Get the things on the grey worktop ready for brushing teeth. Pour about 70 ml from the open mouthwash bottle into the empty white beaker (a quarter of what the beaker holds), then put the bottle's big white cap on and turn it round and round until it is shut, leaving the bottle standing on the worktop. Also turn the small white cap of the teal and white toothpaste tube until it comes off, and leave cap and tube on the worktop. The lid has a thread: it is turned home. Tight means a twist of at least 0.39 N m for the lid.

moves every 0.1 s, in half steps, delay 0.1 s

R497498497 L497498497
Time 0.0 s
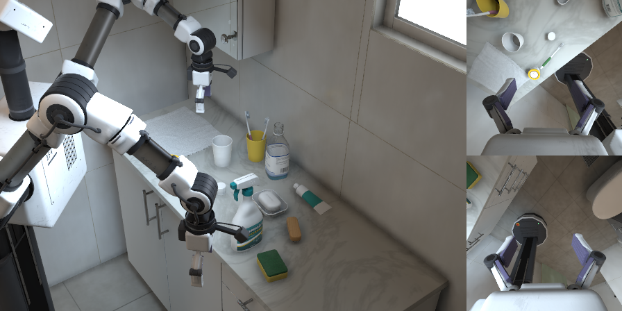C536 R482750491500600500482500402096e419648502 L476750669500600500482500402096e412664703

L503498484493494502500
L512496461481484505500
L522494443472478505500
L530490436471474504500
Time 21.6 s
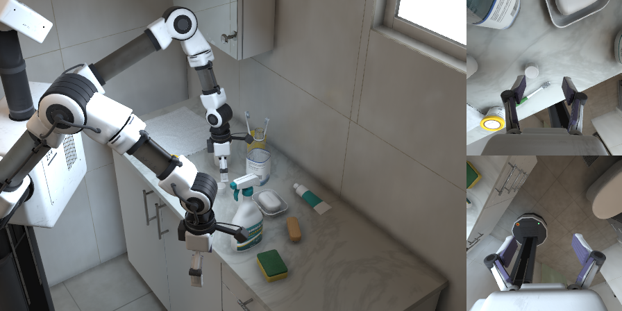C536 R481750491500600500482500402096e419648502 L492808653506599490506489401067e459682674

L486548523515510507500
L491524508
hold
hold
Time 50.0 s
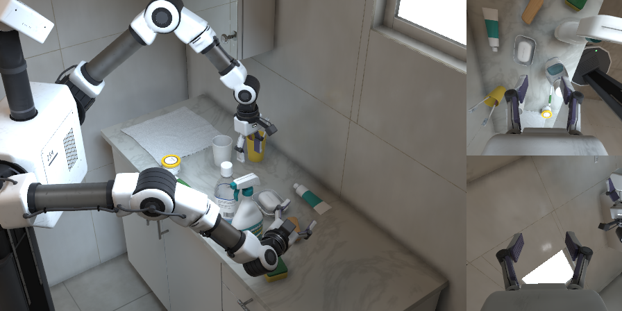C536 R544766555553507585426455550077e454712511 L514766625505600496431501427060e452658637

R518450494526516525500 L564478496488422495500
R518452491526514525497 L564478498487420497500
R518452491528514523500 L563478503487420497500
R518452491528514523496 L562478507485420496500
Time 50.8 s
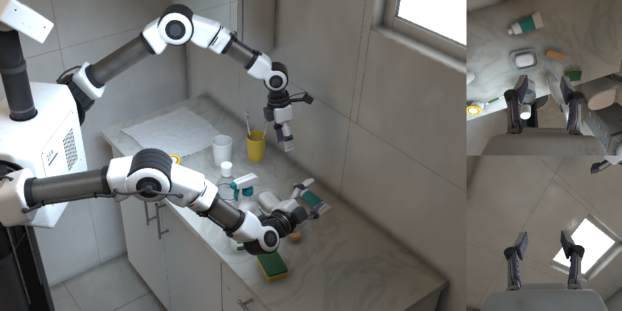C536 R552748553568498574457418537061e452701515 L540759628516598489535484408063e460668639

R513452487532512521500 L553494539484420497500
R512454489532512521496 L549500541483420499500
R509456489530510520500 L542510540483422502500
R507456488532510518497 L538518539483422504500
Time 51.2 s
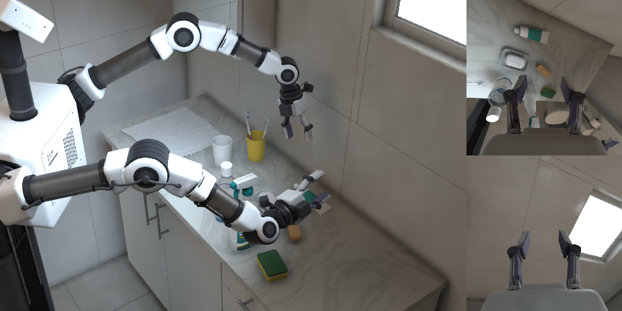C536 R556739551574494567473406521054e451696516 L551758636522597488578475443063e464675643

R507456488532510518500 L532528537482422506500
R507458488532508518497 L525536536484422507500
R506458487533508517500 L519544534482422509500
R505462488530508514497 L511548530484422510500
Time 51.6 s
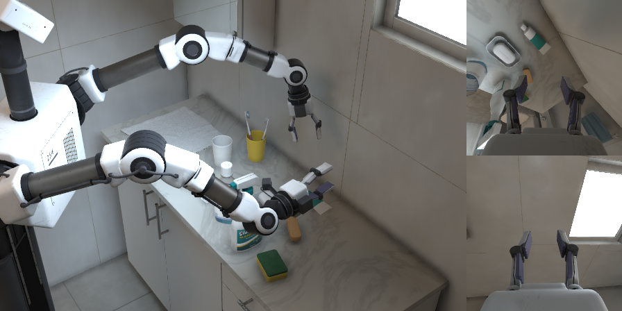C536 R558731549579490560486401501048e449691518 L558765644523597489597477495063e469686646

R503466490525506513500 L507552529483422512500
R501472490522506511500 L503552528485428511500
R501476490521504509500 L501546524487438510500
R499478492518504507500 L499534517491452508500
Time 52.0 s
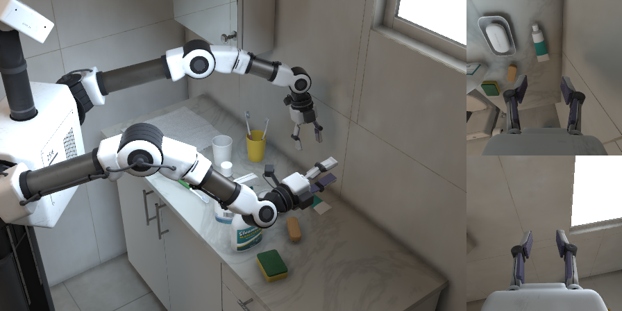C536 R559725547583487555495401484045e448687519 L560776650520597489588488546063e473698648

R498484493512502505500 L498518509495472503500
hold
hold
hold
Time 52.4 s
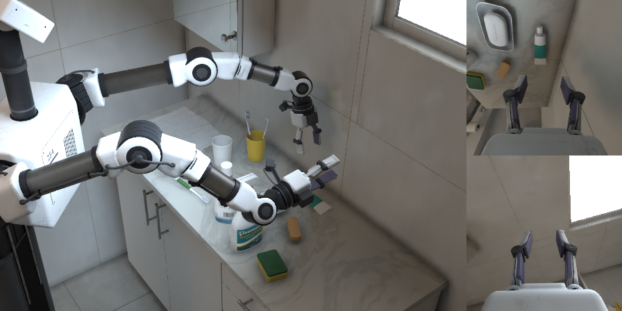C536 R560722546584486553498403477045e447686520 L561779652519597489579492561063e474705649

L493498499
hold
R496506499e504520498 L493504499e503524497
R496518499e504532498 L494516498e504538495
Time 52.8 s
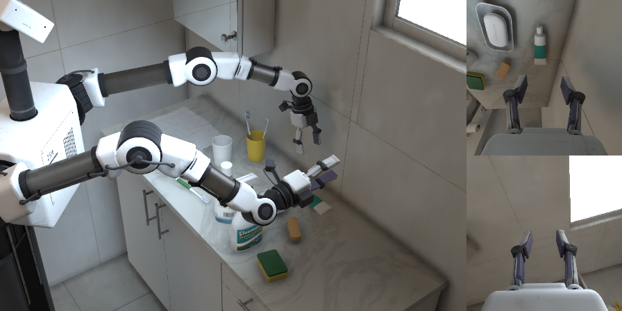C536 R560723546584486553498403477045e447686520 L561779652519597489579491561063e474705649

R496532499e504546498 L494530498e504554495
R497544497e505556497 L494544498e504564495
R497556497e508564496 L494556498e504570495
R497548497e505558497 L494548498e504564495
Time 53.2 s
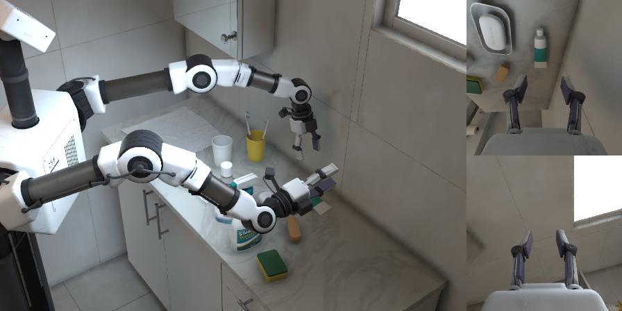C536 R560730546584486553498403477045e448692520 L561787652519597489579491561063e474711649

R496540499e504554498 L494540498e504560495
R496536499e504552498 L491536498e503558497
R494540498e504554498 L491540498e503560497
R497540497e505554497 L494540498e503562497
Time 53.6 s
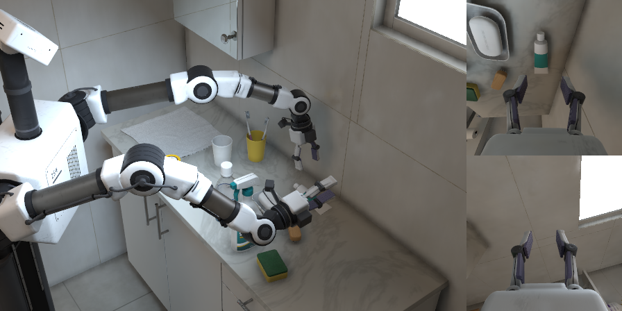C536 R560740546584486553498403477045e448701520 L561796652519597489579492561063e474720649

R497538497e504552498 L496538499e504560495
R497536497e504550498 L494536498e503558497
R496538499e504552498 L494538498e503558497
R496536499e504550498 L494534498e503556497
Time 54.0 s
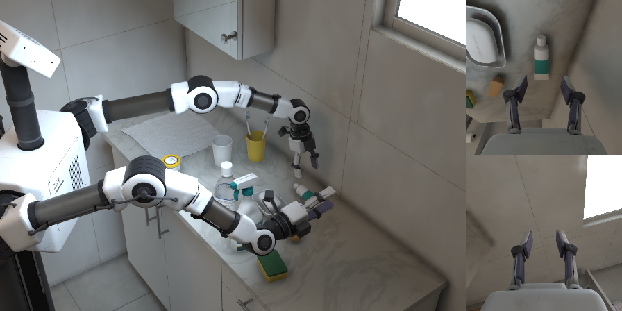C536 R560748546584486553498403477045e448710520 L561805652519597489579492561063e474728649

R496534499e504548498 L494532498e503556497
R496536499e503550497 L493534499e503556497
R497530497e501548498 L493530499e503554497
R497518497e501536498 L494518498e503542497
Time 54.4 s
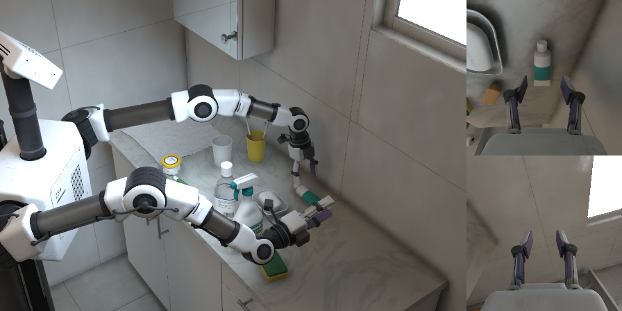C536 R560756546584486553498403477045e448718520 L561812652519597489579491561063e474736649

L494504498
hold
hold
hold
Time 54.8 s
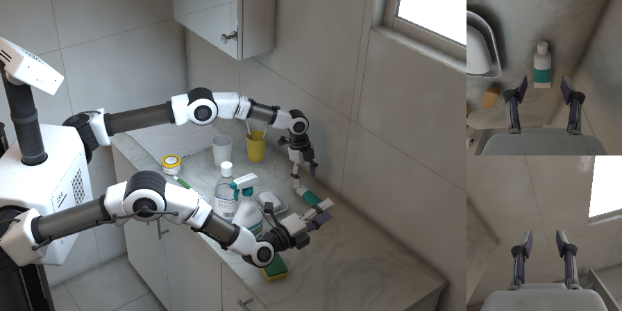C536 R560757546584486553498403477045e447721520 L561814652519597489579491561063e474739649

hold
L496520499499498502500
L497542500497496503500
L497558500496496505500
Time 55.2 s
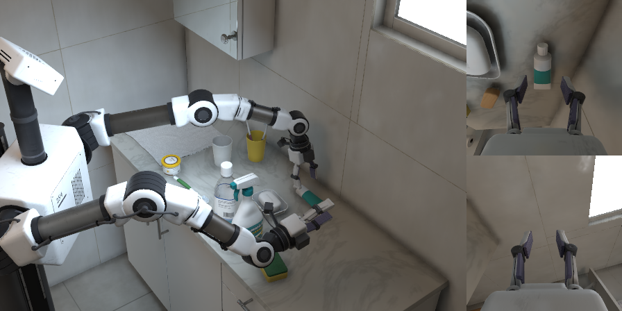C536 R560757546584486553498403477045e448721520 L561817652519598488578493562063e474741649

L497556497497498503500
L495546496
L494532495e498604493
L491516495e498582496
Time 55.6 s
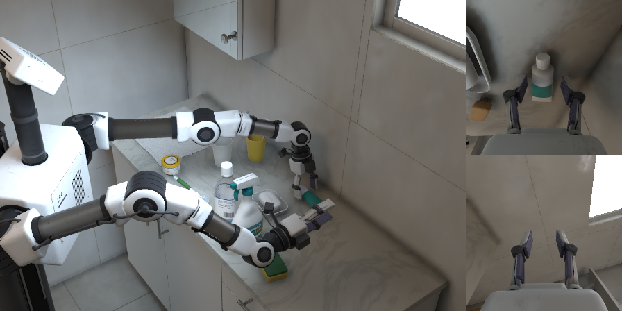C536 R560757546584486553498403477045e447721520 L562826652516598487578495563063e475757648

L488506495e500544497
hold
L487498497500500500460
L488496498500500500460
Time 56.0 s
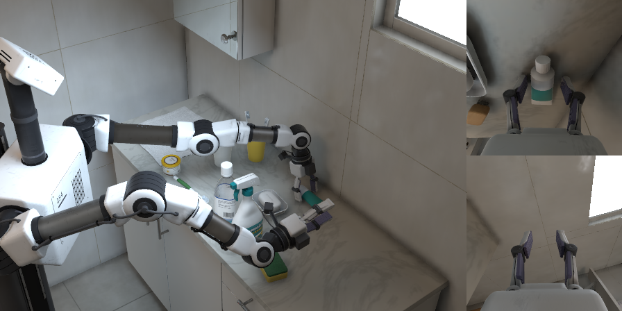C536 R560757546584486553498403477045e447721520 L562829652517598487578495563062e474768648

L488496498500500500461
hold
L491500498
hold
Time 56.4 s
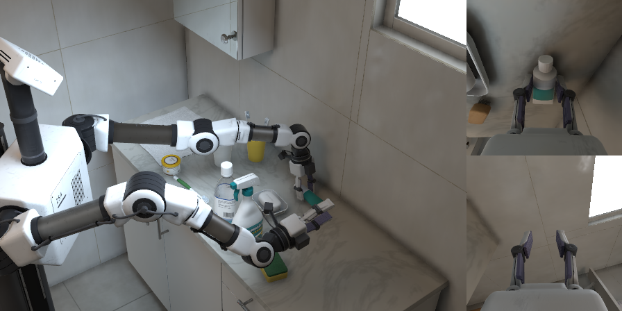C536 R560757546584486553498403477045e448721520 L562828652516598487578495563040e474767648

hold
hold
hold
R496498499502500501500 L493484499e500478500
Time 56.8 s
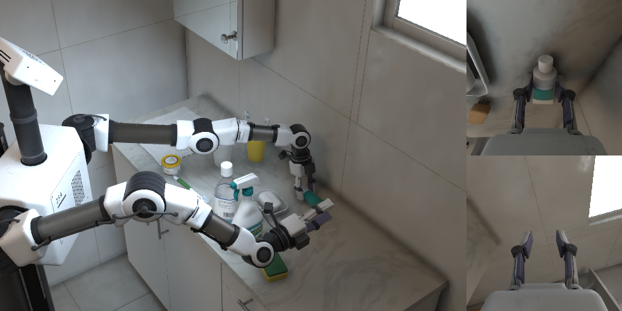C536 R560757546584486553498403477045e448721520 L562828652517598487578495563040e475766648

R497498500505500504500 L494466495e503450497
R496498499505500504500 L497440482497498497500
R494496498506498502500 L501424462489494494500
R495496496506498502500 L512426429481488489500
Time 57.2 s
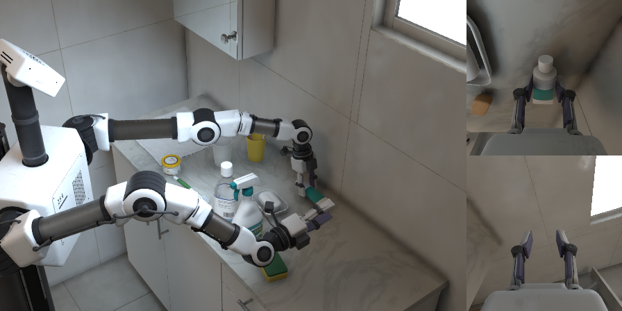C536 R560757547584486553500403475045e447721520 L563822650518597485577496563040e475757648

R497498497507498504500 L524436403470484486500
R498500499506500505500 L531442388463480485500
R498500499508498506500 L531442385460478485500
R496498499509498505500 L529438384459476487500
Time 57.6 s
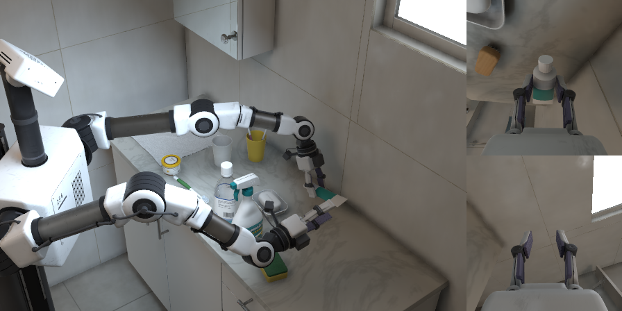C536 R560757546584486553503405470045e447721520 L569809631529591469569503573040e475746643

R494498498509498505500 L525432386458476488500
R496498499507498504500 L524428387456474490500
R497498500507498504500 L524424390455472491500
R496498499506500505500 L521420393454470493500
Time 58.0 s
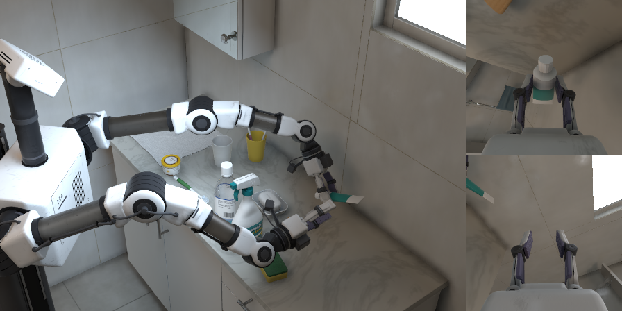C536 R560757546584486553507407465045e447721520 L576796608542577452556520580040e475739636

R497500497506500505500 L519416396451470496500
R496498499507498504500 L515414398449468499500
R496498499506498502500 L514412402448466501500
R497498497505500504500 L512412411448464503500
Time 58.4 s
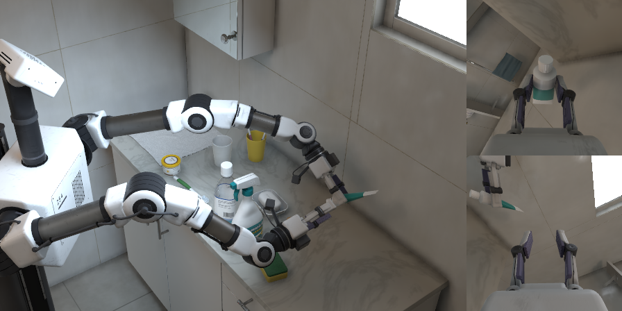C536 R560757546584486553510409461045e447721520 L580780588555558440538546580040e473733629

R497498497505500504500 L508416415447464508500
L503420424447464511500
L499428432450464513500
L498434443452464514500
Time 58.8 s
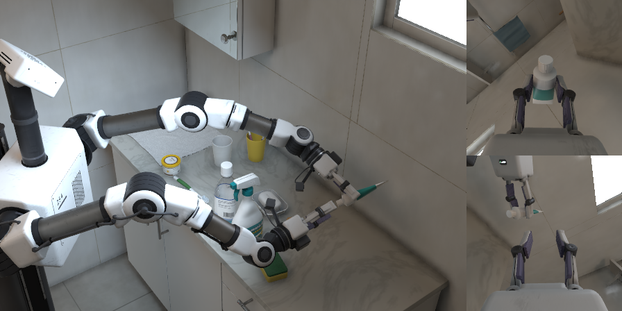C536 R560757546584487553512410458045e447721520 L583766573566542438519571568040e470726620

L494444451455466517500
L491460464462470515500
L489470473470476511500
L490484487484486507500
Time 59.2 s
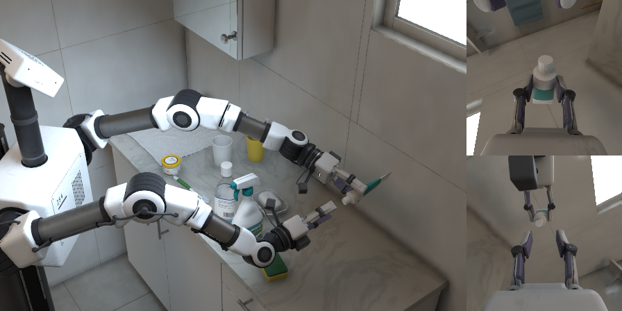C536 R560757546584487553512410458045e447721520 L583755563577531444494591542040e466720612

hold
L494498501
hold
hold
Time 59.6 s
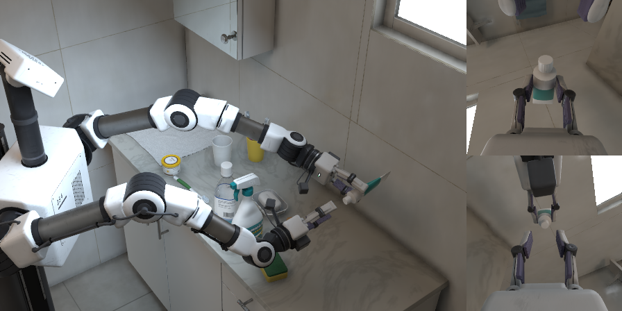C536 R560758546584487553512410458045e447721520 L583753561579530446490592537040e465718610

hold
hold
hold
R496496502 L492498501
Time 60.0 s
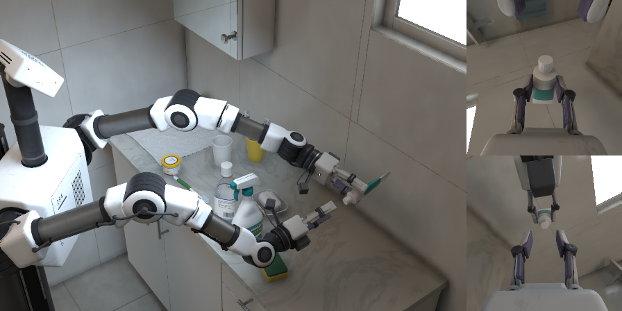C536 R560758546584487553512410458045e447721520 L583753561579530446490592537040e465718610

hold
L490498499
hold
L493500499
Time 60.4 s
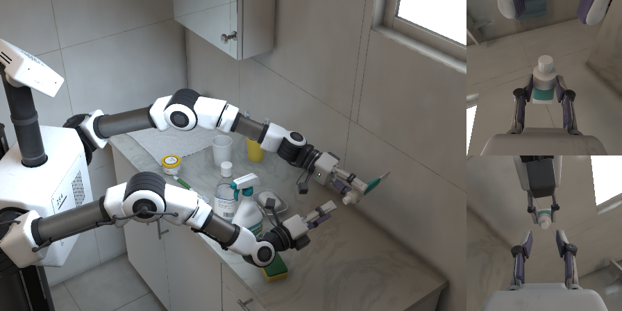C536 R560757546584487553512410458045e447721520 L582753561579530446490592537040e464718610

hold
R499498502
R512496510500498500500
R529492521
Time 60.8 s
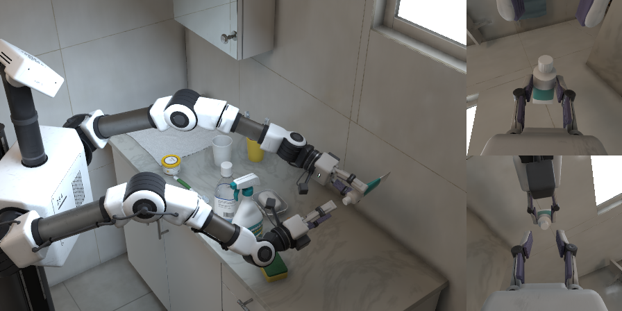C536 R561757547584487553512410458045e447721520 L583753561579530446490592537040e464718610

R539492525500498500500
R541492526
R533490522
R522490518
